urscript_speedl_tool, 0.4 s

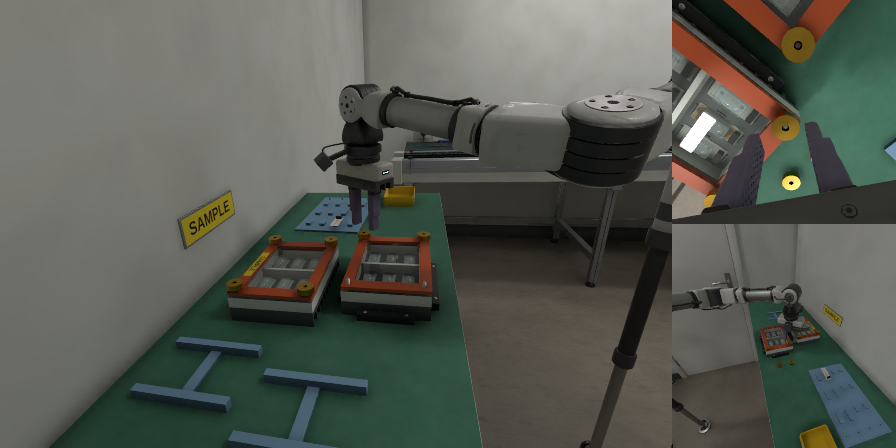R 42 255 666, -1 100 0, -65 -1 76, 37. Base. Camera 346, -2 36 93, 100 6 0

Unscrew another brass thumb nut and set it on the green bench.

speedl(in_tool([-0.027, -0.031, -0.026, 0.01, -0.01, 2.09]), a=5)
rq_move(169)
set_base([0.000, 0.000, 0.000])
